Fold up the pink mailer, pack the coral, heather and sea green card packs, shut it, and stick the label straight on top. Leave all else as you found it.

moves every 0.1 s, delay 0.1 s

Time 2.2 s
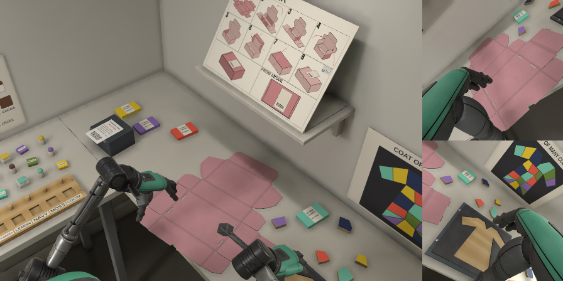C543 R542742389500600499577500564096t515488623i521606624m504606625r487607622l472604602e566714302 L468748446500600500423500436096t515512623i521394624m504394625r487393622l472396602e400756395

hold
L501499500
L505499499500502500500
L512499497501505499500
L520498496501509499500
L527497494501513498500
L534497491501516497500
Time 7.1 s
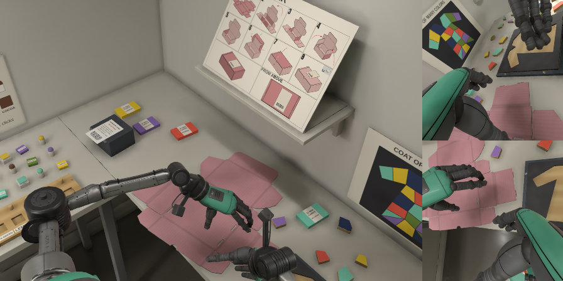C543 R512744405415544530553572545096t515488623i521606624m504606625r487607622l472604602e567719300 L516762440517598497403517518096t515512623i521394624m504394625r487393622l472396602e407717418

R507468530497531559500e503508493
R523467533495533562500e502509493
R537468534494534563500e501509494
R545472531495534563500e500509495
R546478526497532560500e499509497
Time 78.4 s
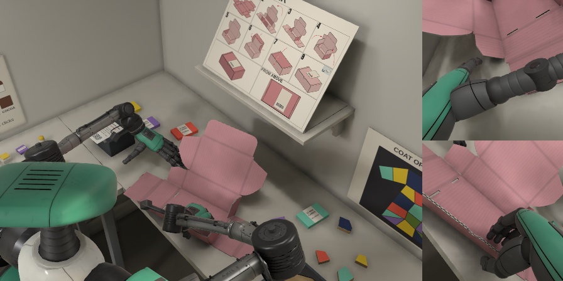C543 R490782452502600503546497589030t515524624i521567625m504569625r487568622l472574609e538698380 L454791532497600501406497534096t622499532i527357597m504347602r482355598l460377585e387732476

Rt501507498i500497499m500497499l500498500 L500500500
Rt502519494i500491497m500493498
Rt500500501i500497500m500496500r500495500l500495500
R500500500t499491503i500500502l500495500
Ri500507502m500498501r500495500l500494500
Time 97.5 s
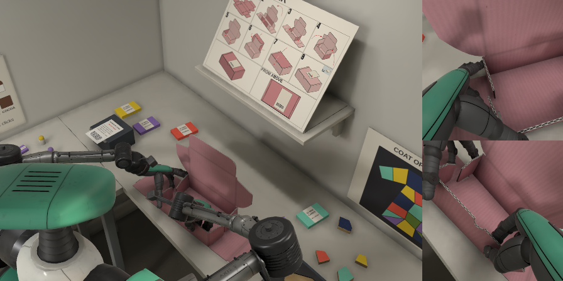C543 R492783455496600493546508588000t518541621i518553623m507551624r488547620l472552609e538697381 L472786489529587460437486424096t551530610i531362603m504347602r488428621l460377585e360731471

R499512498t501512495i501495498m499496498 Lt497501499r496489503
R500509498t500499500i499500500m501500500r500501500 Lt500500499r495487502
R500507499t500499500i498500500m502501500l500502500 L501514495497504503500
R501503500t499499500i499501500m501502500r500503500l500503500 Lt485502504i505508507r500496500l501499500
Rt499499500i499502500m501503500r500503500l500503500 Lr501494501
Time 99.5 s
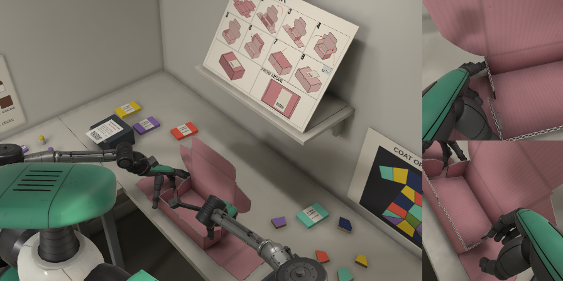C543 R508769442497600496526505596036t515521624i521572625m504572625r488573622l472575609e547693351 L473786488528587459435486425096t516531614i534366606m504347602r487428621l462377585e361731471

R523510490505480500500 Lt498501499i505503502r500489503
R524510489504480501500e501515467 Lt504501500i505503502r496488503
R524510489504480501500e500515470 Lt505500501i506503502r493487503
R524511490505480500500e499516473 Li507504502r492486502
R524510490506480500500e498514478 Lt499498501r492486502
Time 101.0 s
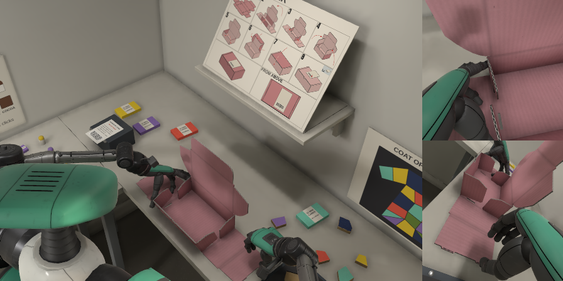C543 R536781428490598515444482581036t515521624i521572625m504572625r488573622l472575609e547710326 L473786488527587459435485425096t504530613i540368607m504347602r487428620l462377585e361731472

Lt505501501i506503501
Lt507500502i506503501r498493503
R501501501 Lt503499502i506503501r496493503
Lt500498501i506504501r493492503
R501501501 Li507505501
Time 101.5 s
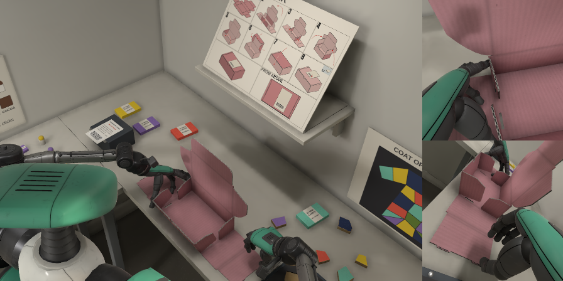C543 R536781429490598515444482581036t515521624i521572625m504572625r488573622l472575609e547710326 L473787488527587459435485425096t506529614i544369607m504347602r490429620l462377585e361731472

Lt500503498r493491503
Lt498502498r493490503
Lt497502497r493489503
R500500501t500501500m500499500r500498500l500499500
R493497504499506500500t500505500i500496500m500495500r500495500l500495500 Lt485496498i506505502r501494502
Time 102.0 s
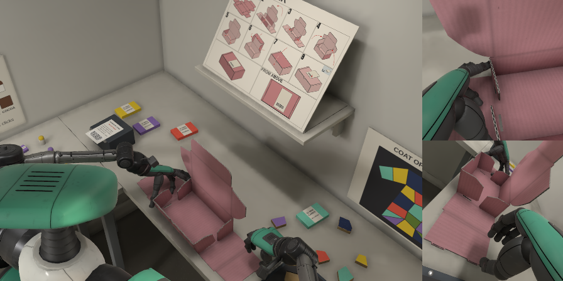C543 R536781429490598515444482581036t515521624i521572625m504572625r488573622l472575609e547710326 L473786488528587459436485425096t502530612i544371609m504347602r486430620l462377585e361731472

R482493507498513500500r500495500 Lt487496499i506505502r503492503
R474490509497519500500t500505500i500496500m500496500r500496500l500496500 Li506504501r504490503
R472489510497520500500t500506499m500499500 Li505502500r502488503
R472489510498521501500t500499500i500501500 Li505503500r499486503
R472489510498521501500t500505499i500498500m500499500 Li505504501r494485503
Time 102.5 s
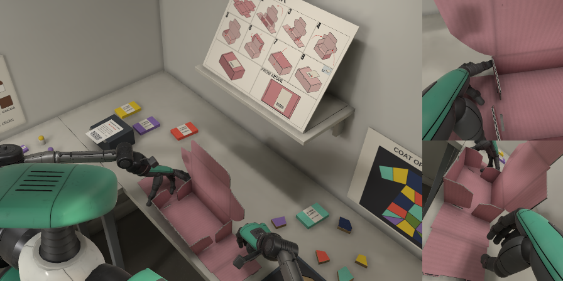C543 R527778432494599513463486592025t516527624i521567625m504567625r488567622l472570609e547707325 L472787488527587459436485425096t488526610i549373609m504347602r491430619l462377585e361731472

R473489510498521501500t501515496i500492498m500495499 Li506504501r493485503
R473489510498521501500t500499500i500499500m500499500 Li506504500r492484503
R473489512498521500500 Lr492484502
R473489512497521500500t499491502 Lr491484502
R472489512498520501500l501500500
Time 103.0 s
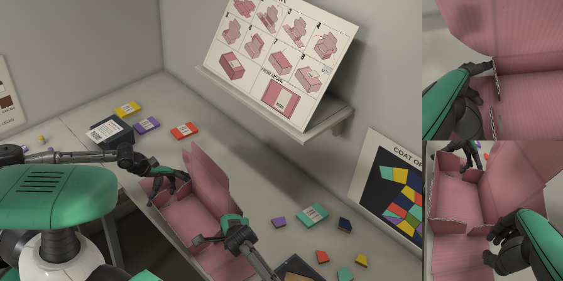C543 R514772436497599511498489599020t516531623i521565625m504565625r488567622l471569609e548704331 L473786488527587459436484425096t488526610i551375610m504347602r488429619l462377585e361731472

R471490512498520501500 Lr494487502
R470491513497519501500l504502499 Lt499499500i507504500r497489503
R470491514496519500500 Lt497499500r501493503
R470493513495519500500l505503500 Lt496498499r503496503
R471495512495519501500l504503500 Lt499501499r504499503
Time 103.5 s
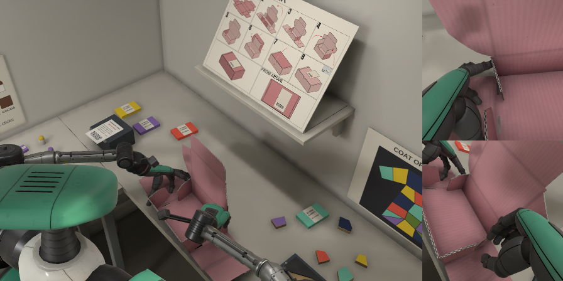C543 R500766441500600509534491594024t515527624i521566625m504566625r488567622l471567609e549702351 L473787489527587459437484424096t486524611i550374609m504347602r486428618l462377585e361731472

R473500511496519501500l501500500 Lt502505498i503502500r503500503
R473506510497520501500l499499500 Lt504502500i504503500r500501503
R475513509497518500500l498499500 Lr496498503
R479519508497516500500 Li502502500r494494504
R487526506498511500500e482512528 Li502502500r494490504
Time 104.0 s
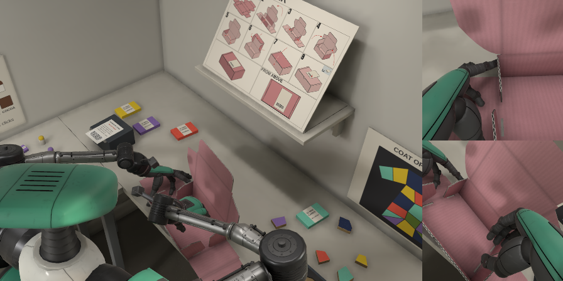C543 R487767446502600503563496577024t515527624i521566625m504566625r488567622l473569609e540702378 L473787488526587459435484426096t488526610i558380610m504347602r490434618l462377585e361732472

R494532505499506500500e489514516 Li502502500r492486503
R500530504500502500500e495513507 Li503502500r492483503
R501526502e498513503 Li503502500
R502516502e500507501 Li503503500r496483503
Li503504501r500482503
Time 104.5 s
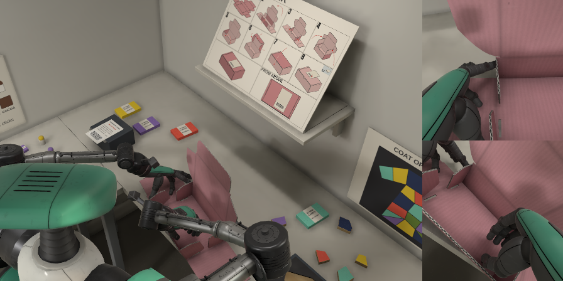C543 R483781448502600501571498570024t515527624i521566625m504566625r488567622l472569609e535709387 L473787487527587458435484425096t488526610i556380611m504347602r486432618l462377585e361731472

Lr503482503
Lr504483503
hold
Lr499484503
R501501501t500504500i500497500m500496500r500495500l500496500 Lr495485503
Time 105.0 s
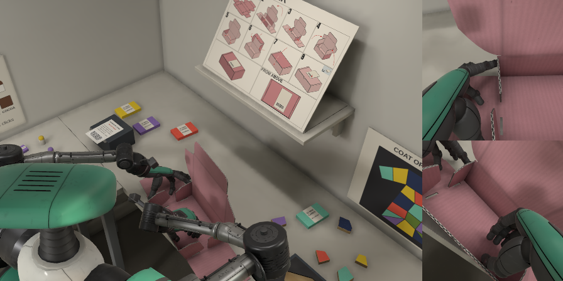C543 R483782448502600502571497570024t515527624i521566625m504566625r488567622l472569609e535709387 L472787488526587459435484425096t488526610i558381611m504347602r491431617l462377585e361731472

Ri500496500l500495500 Lr493486503
Rt500504500i500496500m500495500r500494500l500495500 Lr493487503
Rt500503500i500496500m500495500r500494500l500495500 Lr493489503
Rt500503500i500496500m500495500r500495500l500495500 Lr493490503
Rt500503500i500496500m500495500r500494500l500495500 Lr495491503
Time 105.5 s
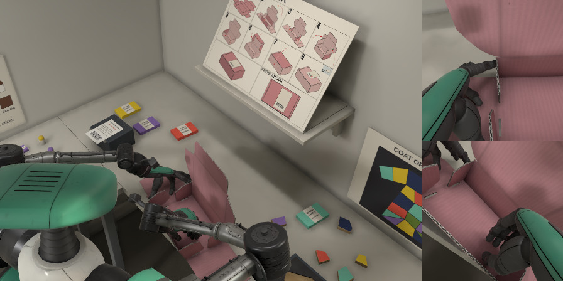C543 R484782448502600502571498570014t515532624i521562625m504560625r488560622l472563609e535710387 L473787487527587458435484425096t488526610i557381611m504347602r487431617l462377585e361731472

Rt500504500i500496500m500495500r500494500l501495500 Lr498492503
Rt500504500i500496500m500495500r500494500l501495500 Lr501493504
Rt500504500i500495500m500495500l500495500 Lr504494503
Rt500504500i500495500 Lr505495503
Rt500504500i500495500 Lr504495503
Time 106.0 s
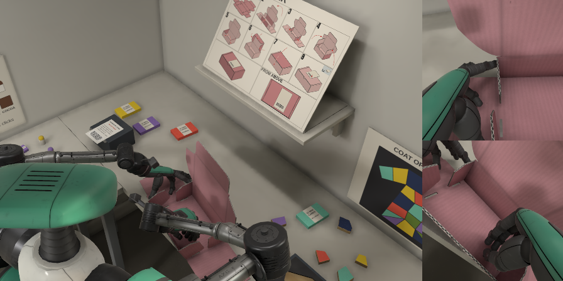C543 R484782448502600501571498570002t515537624i521555625m504552625r487551622l472554609e535710387 L473787488526587459435484426096t488526610i558382611m504347602r488432617l462377585e361731472

Rt499504500 Lr501495503
Rt500502500m500499500 Lr497495504
R501501500t501515494i499491496m500496498 Lr495494504
Rt504530485i498482492m500492496 Lr494493504
R501502501t504527487i499484493 Lr494492504
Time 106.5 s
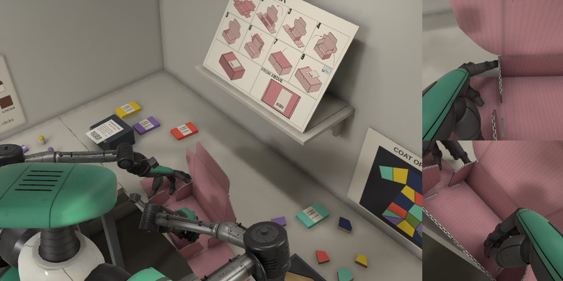C543 R484782448502600501571498570000t515541624i521551626m504550625r488551622l472553609e535710387 L473787488526587459435484426096t488526610i558382612m504347602r489433617l462377585e361731472

Rt503517493i498489495m500496498 Lr493491504
R500502501t502506497i499493497m501499499 Lr494489503
R500504501t501498500i503497499m501501500 Lr496488503
R500507502499500501500m500501500 Lr499486503
R501509502498500502500t500499499 Lr502486503
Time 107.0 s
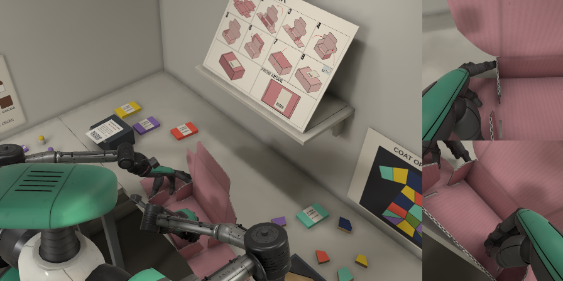C543 R484783448502600501571498570000t514544623i521552626m504549625r488551622l472553609e535710387 L473787487526587459435484426096t488526610i557382612m504347602r486432617l462377585e361731472

R502508503497500503500 Lr504486503
R504506504496500504500 Lr504487503
R505504504495500505500 Lr502489503
R505503504495500505500m501499500 Lr498490503
R504502503496500504500t501502500 Lr494491504
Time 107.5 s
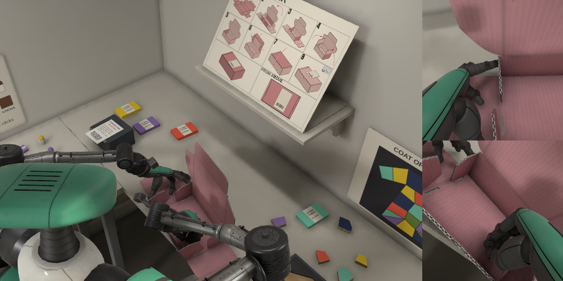C543 R485787449496600495571507570000t514541622i522551625m504550625r488551622l472553609e536712385 L472787488526587459435484425096t488526610i559382611m504347602r491431617l462377585e361731472

Lr494492504
Lr494494504
Lr494494503
Lr495494504
Lr497493504
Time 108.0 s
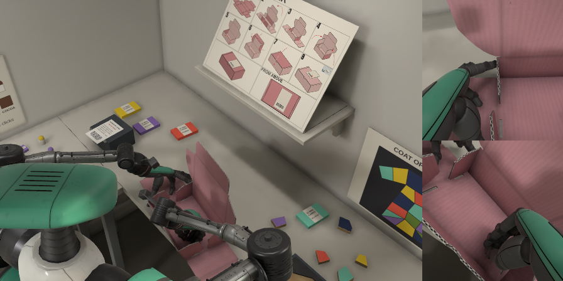C543 R486787449493599492571510570000t515541623i522551625m504549625r488551622l472553609e536712385 L473787488526587459435484426096t488526610i557382612m504347602r486432617l462377585e361731472

Lr500492504
R500498501 Lr502490504
R501484501t500497501i500503501m499505501r500505500l499505501 Lr504489503
R501468501t500486502i501515502m499516501r499515501l499512501e503483496 Lr504488503
R498462499501502499500t500479501i501520501m500521502r500519500l499519501e501479499 Lr502487503
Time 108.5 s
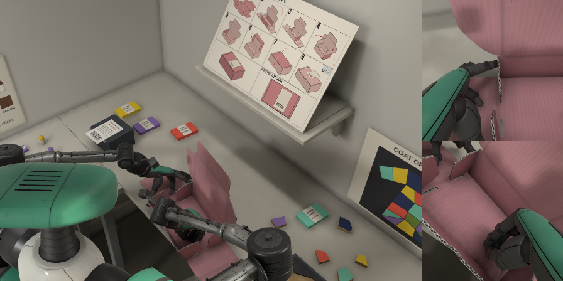C543 R485785450493599492571510570000t514541623i522552626m504550625r487552622l472554609e536711385 L473787488526587459435484426096t488526610i558382611m504347602r489432617l462377585e361731472

R492465496502504497500t500481500i499519499m500514499r501513499l501515500 Lr498487503
R481476490505507494500t501490500i499510498m500511499r501510499l501509499 Lr494488503
R473483486507510492500r500507500l501506499 Lr494489504
R473491486507509492500i500501500m500504500 Lr493490503
R479495490505507494500e478492522 Lr493492503
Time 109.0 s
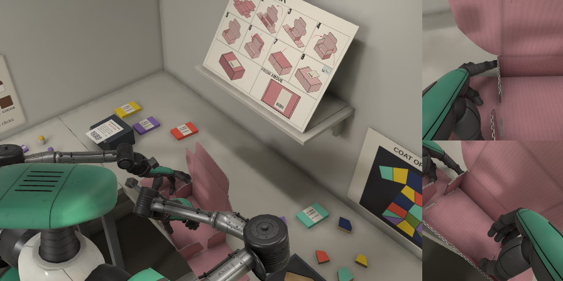C543 R479770446500600500577500563039t515520624i521574625m504573625r488573622l472574609e533704389 L473787488526587459435484426096t488526610i558382611m504347602r488431617l462377585e361731472

R488499495502504496500e484487515
Re491487507 Lr497494503
R500501500 Lr500494504
Lr503495503
Lr505495503
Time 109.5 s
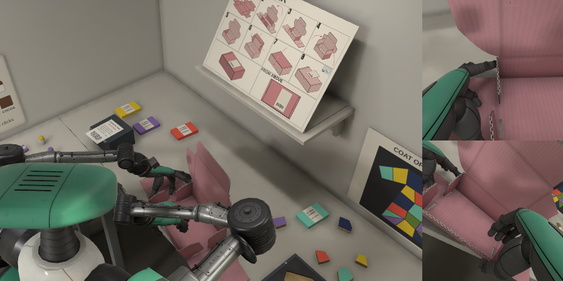C543 R474768443506600504581492558040t515519625i521574626m504574625r488575622l472576609e526700395 L473787488526587459435484426096t488526610i557382612m504347602r486432617l462377585e361731472

Lr505494503
hold
R500500500 Lr499493504
R501508501t500506500i500494500m500495500r500495500l500495500 Lr495493504
R501523502 Lr494492504
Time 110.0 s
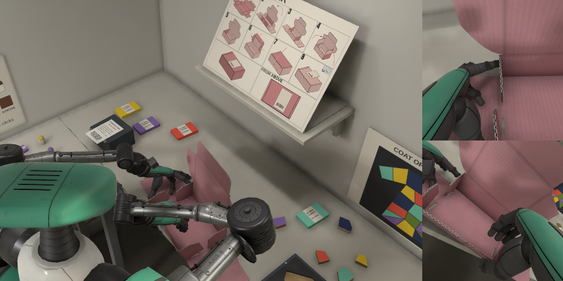C543 R474768444506600504581492558040t515519625i521574626m504574625r488575622l472576609e526700395 L472788488526587459435484426096t488526610i559383611m504347602r491433617l462377585e361731472

R502532502500501500500t500506500i500494500m500495500r500495500l501495500e497514505 Lr494491504
R502531503t500505500i500494500m500495500r500494500l501495500e498513504 Lr493490504
R503523503t500504500i500494500m500495500r500495500l500495500e498509503 Lr493489503
R502514502t499505500i500494500m500495500r500494500l500495500 Lr494488503
R501507501t499505500i500493500m500495500r500494500l500495500 Lr497487503
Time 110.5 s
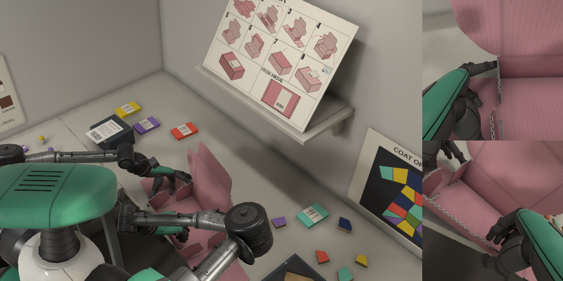C543 R475782444506600504582493557021t516528625i521563626m504565625r488566622l472567609e525706397 L473787487526587459435484426096t488526610i557382612m504347602r486432617l462377585e361731472

Rt500505500i500493500m500495500r500494500l500495500 Lr500487503
R500501501t500505500i500493500m500495500r500494500l500495500 Lr503487503
Rt500505500i500493500m500495500r500494500l500495500 Lr505488503
Rt500505500i500496499m500495500r500494500l500494500 Lr504489503
Ri500499499m500495500r500494500l500494500 Lr501491503
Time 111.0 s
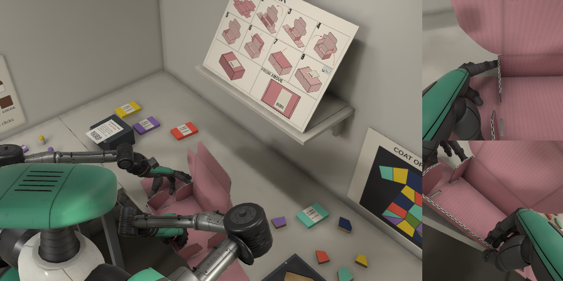C543 R475783444506600504582492557007t515535625i521555627m504558625r488557622l472560609e525707398 L473787488526587459435484426096t488526610i558382611m504347602r490431617l462377585e361731472

R501500501500500501500t500500499i499499499m500495500l500495500 Lr497492504
R502501502499500502500t500504499i500496499m500499500r500496500l500495500 Lr494493504
R503501503497500504500t502520493i499486495m500497498r500495500l501494500 Lr494494504
R505502504495500507500t505536483i498478490m501493495 Lr494494504
R507502504494499509500t507544474i496471486m501490494r501493496 Lr494494504
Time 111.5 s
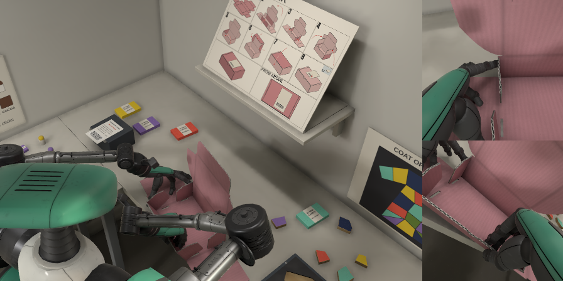C543 R476783445504600503582495557001t515537625i522552626m504553625r487550622l472551610e526707397 L473787488526587459435484426096t488526610i558382612m504347602r488432617l462377585e361731472

R508504505493499510500i496471485r502491495 Lr495493504
R506504504494500508500m500492496r502492496 Lr497491504
Rm500493496r502493497 Lr500489503
R501505501 Lr503488503
Lr504487503
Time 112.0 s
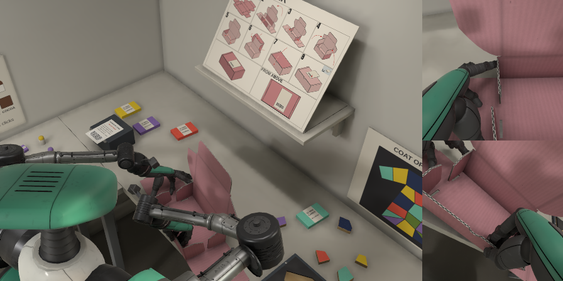C543 R478782446492600495581510557000t515539624i522551626m503551623r487548622l473549609e531707391 L473787488526587459435484426096t488526610i557382612m504347602r486432618l462377585e361731472

Lr504487503
Lr501487503
Lr497488503
L501507500r494489503
L501501501498502501500r494490503
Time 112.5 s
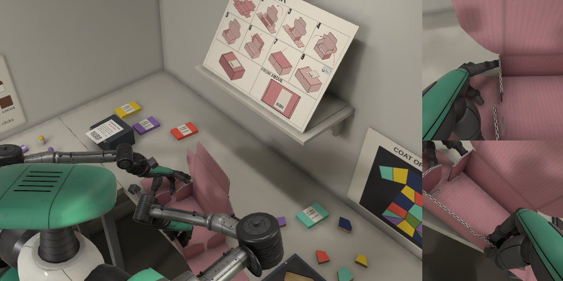C543 R478782446492600495581510557000t515539624i522551626m503551623r488548622l473549609e531707391 L472787488526587459435484425096t488526610i559382611m504347602r490431617l462377585e361731472

L501495502498505502500r493492503
L501492504498511503500r494494503
Rt506541475m501494497r501493496 L502490504498516503500r497497503
L502489504497520504500r503500503
L503489503497521504500r506501503
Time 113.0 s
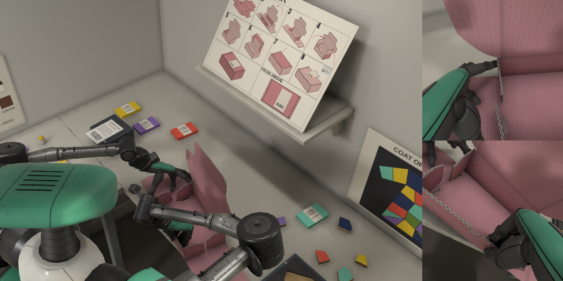C543 R478782446492600495581510557000t515539624i522551626m503550623r488548622l473549609e531707391 L473784488517587454427480434096t488526610i557381611m504347602r482424621l462377585e364730473

L504489503498521504500r504501500
L505491503498521504500e527495507
L505492504499521504500i502505502
L505495504500522503500
L505500507502522501500
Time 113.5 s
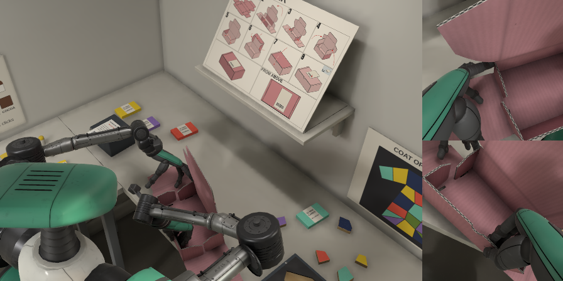C543 R478782446492600495582510557000t516539624i521552626m504549623r488546620l473549609e531707391 L474779491495586448412472463096t488526610i556378610m504347602r487425622l462377585e376729476

Rt505542475i496471484m501496498r501497499 L505505509504521498500i503505502
L505509511506521496500
L505510512507520495500
L505511515508518494500
L503511518509515493500
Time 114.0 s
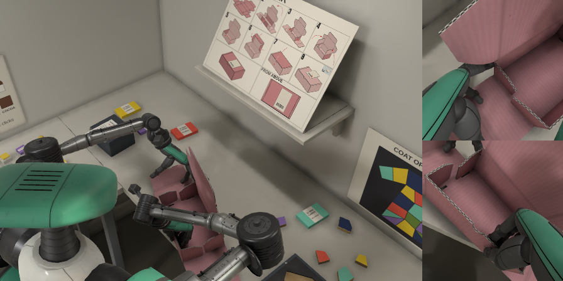C543 R478782446492600495582510557000t516539624i522552626m504549623r488545621l473549609e531707391 L476780497483589458403477492096t488526610i556378610m504347602r487425622l462377585e387729477

L495508526507509493500
L486502533505503494500
L478499535503499496500
L472497532503498497500
L461495524502496498500e469495501
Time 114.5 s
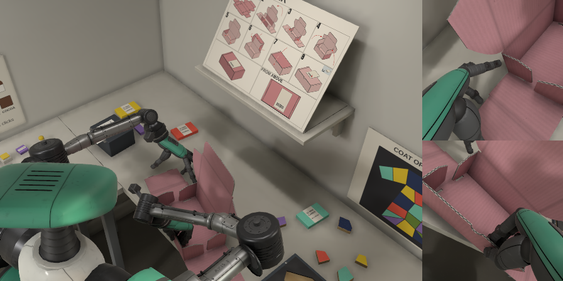C543 R478782446492600494581510557000t516539624i522552626m504550623r488546621l473549609e531707391 L471782512488595470401488502096t488526610i559383611m504347602r487425622l462377585e388730476

L451493515501494498500e454495499
L446492510500493499500e448495495
L451492507500494499500e456495494
L470496504
hold
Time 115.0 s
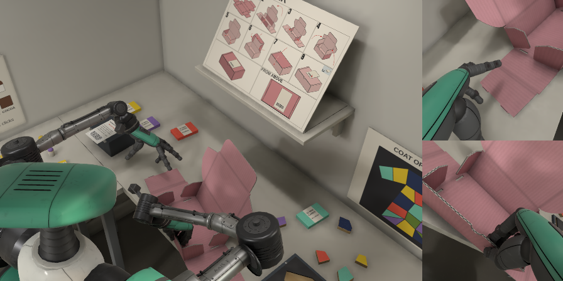C543 R478782446492600494581510557000t516539624i522552626m504550623r488546621l473549609e531707391 L450779518494595471401491493096t488526610i559383611m504347602r487425622l462377585e370728475

L501501500
hold
hold
hold
hold
L500500500
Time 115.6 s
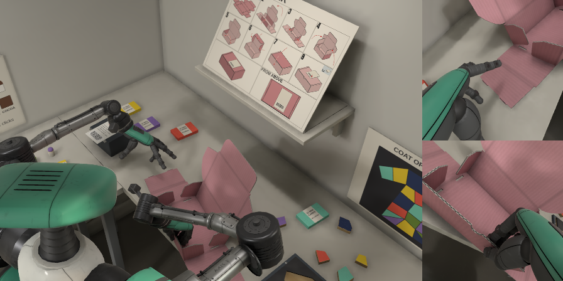C543 R478782446492600494581510557000t516539624i522552626m504550623r488546621l473549609e531707391 L447779519494595470401491492096t488526610i559383611m504347602r487425622l462377585e368728475

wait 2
R500505500499499501500t504541475i496470484m500497498r501495498
R504504503499494500500
R508503506500490500500
R511503508500487500500
R512503509500486500500
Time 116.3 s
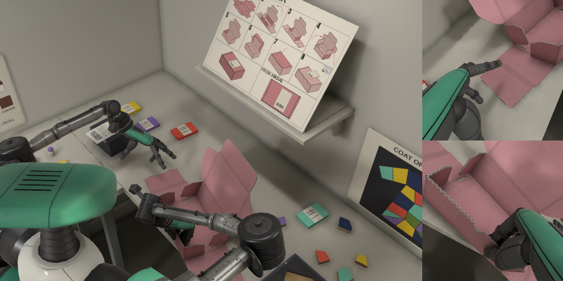C543 R479782447492599493577510563000t516539624i521552626m504550623r488546621l473549609e532706390 L447779519494595470401491492096t488526610i559383611m504347602r487425622l462377585e367728475

R512502510500486500500e509494489
R512502510500486500500
R512502511500485500500
R513502511500485500500
R511502509500484500500i496469483m501498500r500499499
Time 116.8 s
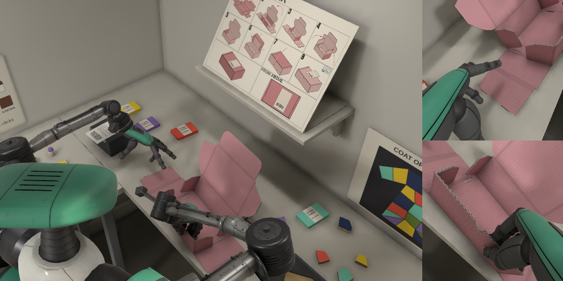C543 R485782452494599492560510579000t516539624i521552626m504549623r488544620l473549609e536704385 L447779519494595470401491492096t488526610i559383611m504347602r487425622l462377585e367728475

R509502508500484500500
R508502507500483500500
R508502507500484500500t501540476i496468482m500499499r501498499e504496492
R507502506500486500500
R505502505500490500500
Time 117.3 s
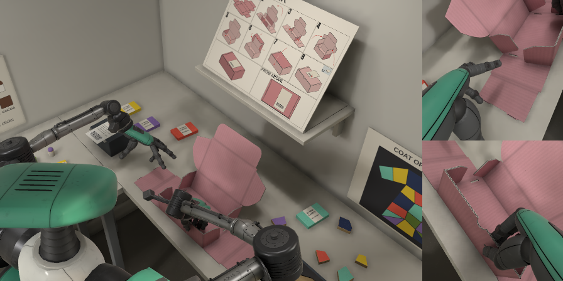C543 R489782455496599490537510592000t518540624i521553627m505549623r488543619l473549609e539703380 L447779519494595470401491492096t488526610i559383611m504347602r487425622l462377585e367728475

R502503502500497500500
R500503500500504500500
R499504499499508500500
R498505498499509500500
R498505498499508501500
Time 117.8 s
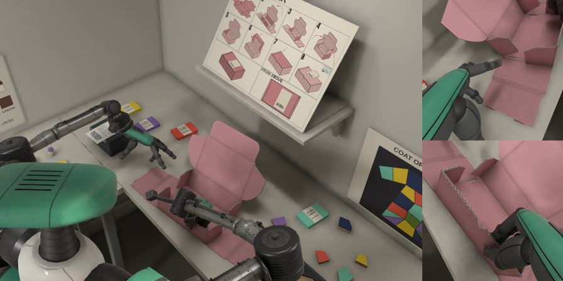C543 R490782457497600491536510593000t517540624i521554627m505550623r489543620l473549609e539703380 L447779519494595470401491492096t488526610i559383611m504347602r487425622l462377585e367728475

R498505498499505501500t500539477i496467482m500499500r500497498
hold
R499505499499501500500
Rr501495497
hold
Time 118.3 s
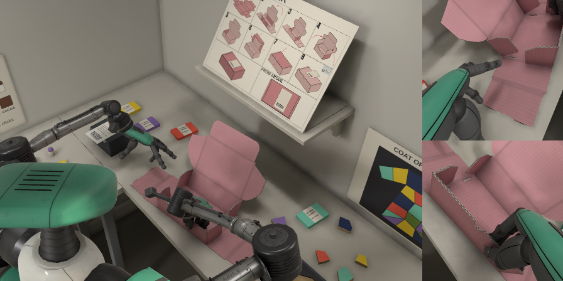C543 R490782456496599491543510590000t516540624i521553627m505550624r488544620l473549609e538703381 L447779519494595470401491492096t488526610i559383611m504347602r487425622l462377585e367728475

hold
Lt511503503i490489496
Rt500539477r502494497
Lt513503502i490489496
Lt518506500i489490495
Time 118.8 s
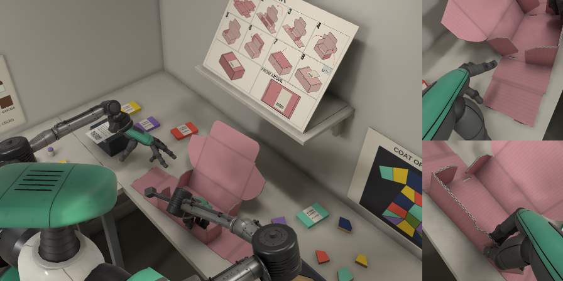C543 R490782457496599491544510589000t516540624i521553626m505550624r487544620l473549609e538703381 L447779519494595470401491492096t498525615i549376611m504347602r487425622l462377585e367728475

Lt519506499i488490495
Rr503493496 Lt517504499i488493496
Lt518503498i487494496
Lt517502498i489497498
Lt516501498i493497497
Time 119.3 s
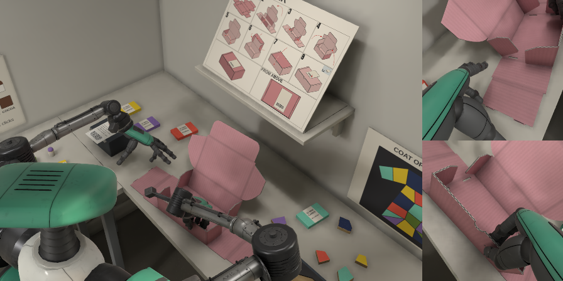C543 R490782457496599491544510589000t516540624i521553626m505550624r487544619l473549609e538703381 L447779519494595470401491492096t527532614i530366607m504347602r487425622l462377585e367728475

Lt518500496
Rt499538478r504492495 Lt515501496
Li500496497
hold
R499504498499498500500 Li500498498
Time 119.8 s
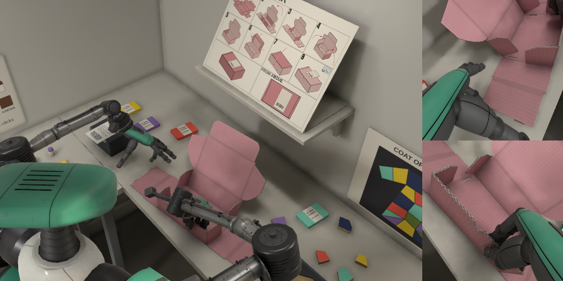C543 R490782457496599491544510589000t516540624i521553626m505550624r487543619l473549609e538703381 L447779519494595470401491492096t550530611i525364605m504347602r487425622l462377585e367728475

R499504498499494500500 Li500501500
R499503498500491500500 Li500501501
R498503498500489500500i496467481m499500500r503492495
R498503498499490500500
R499503498499492500500
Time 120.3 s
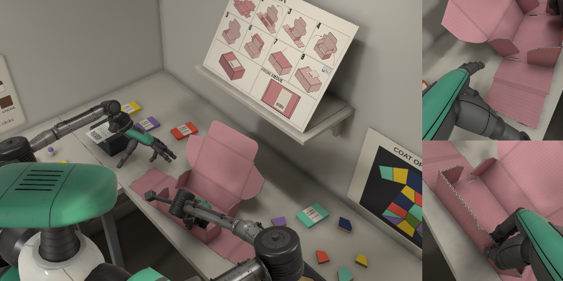C543 R489782456497600491533509594000t516540624i521553627m504550624r489542619l473549609e539703379 L447779519494595470401491492096t550529611i525363605m504347602r487425622l462377585e367728475

R499505499499495500500t498538478i496467482m501493496r500499498e500499500
R500509499r499500499e499500502
R500511499
R499513498i496466481m500496497
R499514498t505541475i497470485m500495497r499502501
